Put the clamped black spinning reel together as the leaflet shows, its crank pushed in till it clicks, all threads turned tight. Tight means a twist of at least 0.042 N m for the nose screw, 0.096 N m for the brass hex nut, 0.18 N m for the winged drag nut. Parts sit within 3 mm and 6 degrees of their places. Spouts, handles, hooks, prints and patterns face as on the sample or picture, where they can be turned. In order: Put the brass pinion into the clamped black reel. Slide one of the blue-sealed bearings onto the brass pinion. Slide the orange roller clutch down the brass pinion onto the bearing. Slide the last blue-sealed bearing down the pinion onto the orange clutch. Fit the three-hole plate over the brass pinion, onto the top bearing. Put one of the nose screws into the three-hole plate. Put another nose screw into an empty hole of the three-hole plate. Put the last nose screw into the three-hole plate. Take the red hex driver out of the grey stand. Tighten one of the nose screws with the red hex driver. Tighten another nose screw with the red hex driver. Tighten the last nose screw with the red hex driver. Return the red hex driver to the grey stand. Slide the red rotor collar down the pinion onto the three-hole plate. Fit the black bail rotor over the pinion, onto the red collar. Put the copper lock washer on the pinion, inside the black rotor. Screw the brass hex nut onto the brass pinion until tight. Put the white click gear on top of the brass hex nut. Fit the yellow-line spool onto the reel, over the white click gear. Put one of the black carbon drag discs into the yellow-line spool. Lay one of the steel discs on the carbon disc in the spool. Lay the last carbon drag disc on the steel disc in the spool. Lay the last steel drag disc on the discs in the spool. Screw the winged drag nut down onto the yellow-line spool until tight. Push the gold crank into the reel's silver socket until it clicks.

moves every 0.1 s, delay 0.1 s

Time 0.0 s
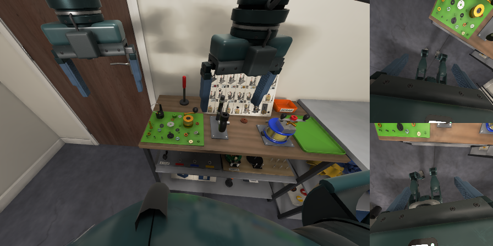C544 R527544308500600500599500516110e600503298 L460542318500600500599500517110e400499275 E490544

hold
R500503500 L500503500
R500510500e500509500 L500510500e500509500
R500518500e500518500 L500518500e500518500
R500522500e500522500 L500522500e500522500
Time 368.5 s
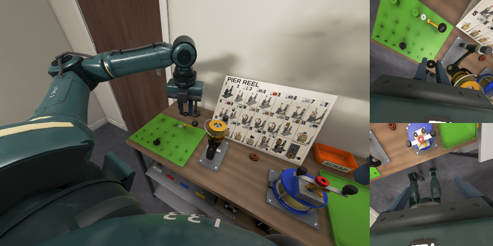C540 R576546263500600500579500439110e617504202 L505572348502599512597501476022e427532339 E537540

L538478472494500501500e543484510
L541487470494500501500e545487508
L541496471494501501500e544491505
L531505478496501501500
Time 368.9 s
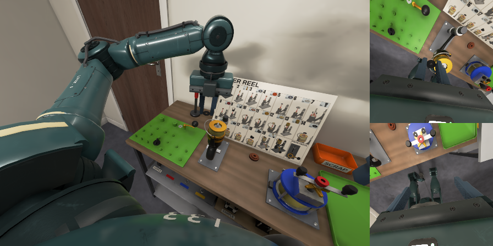C540 R576546263500600500579500439110e617504202 L522564336500600504597501476022e447525343 E537540

L518510487497500500500
L508508495
L502503499
hold
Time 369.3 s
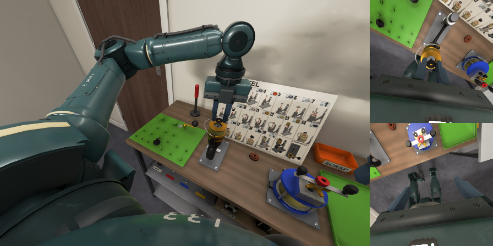C540 R576546263500600500579500439110e617504202 L529566330500600500597500475022e457525344 E537540

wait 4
L500501500
hold
L500502500
L500504500
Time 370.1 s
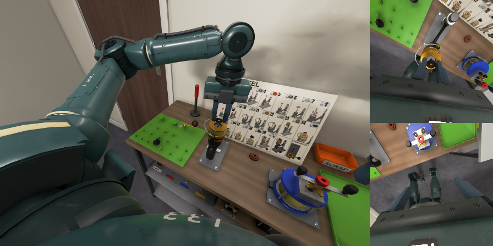C540 R576546263500600500579500439110e617504202 L529566330500600500597500475022e456525344 E537540

L500505500
L500505500
L500505500
L500505500
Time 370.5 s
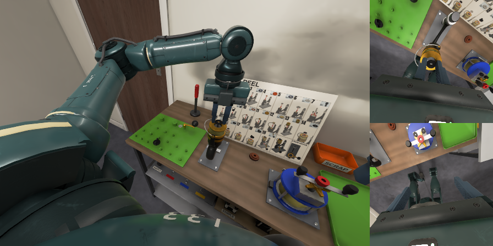C540 R576546263500600500579500439110e617504202 L529568331500600500597500475022e456526344 E537540

L500505500
L500504500
L500503500
hold
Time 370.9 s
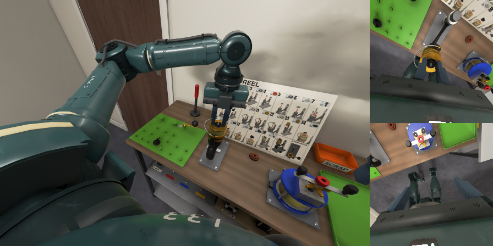C540 R576546263500600500579500439110e617504202 L529570330500600500597500475022e456527345 E537540

hold
L500501500500500500510
L500501500500500500509
hold
hold
